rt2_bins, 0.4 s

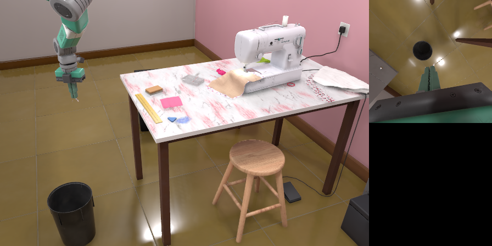R 255 -53 861, 0 0 -100, 36 -93 0, 1. Base. Camera -687 -1090 1530, 76 39 -52, 46 -89 0

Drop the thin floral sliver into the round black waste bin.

0 128 128 128 128 128 128 252 118 137 130
